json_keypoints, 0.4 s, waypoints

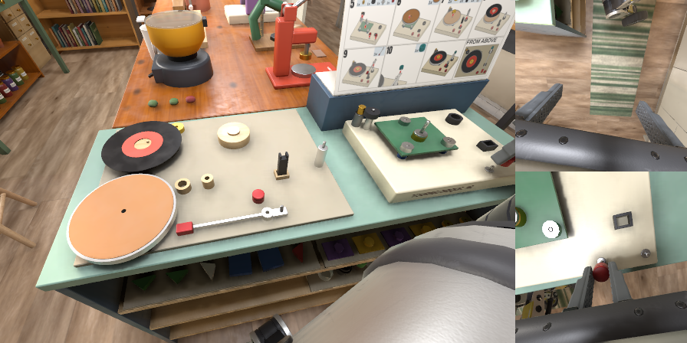R 126 -606 85, 16 -6 -99, -35 -94 0, 23. L 290 350 211, 0 0 -100, -87 50 0, 110. Base. Head -32 48. Camera 107 -42 390, 57 -36 -74, -53 -85 0
{"right": {"points": [107.2, -598.9, 203.4, 133.7, -586.3, 85.1, 118.6, -626.4, 85.2]}, "left": {"points": [289.8, 350.4, 330.6, 233.7, 383.0, 210.5, 346.3, 317.9, 210.7]}, "base": [0.0, 0.0, 0.000], "head": [-0.558, 0.836]}

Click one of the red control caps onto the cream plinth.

{"right": {"points": [112.2, -600.2, 183.1, 134.8, -598.4, 64.8, 127.7, -617.1, 64.8]}, "left": {"points": [289.9, 350.1, 330.6, 233.9, 382.8, 210.6, 346.4, 317.7, 210.7]}, "head": [-0.555, 0.836]}
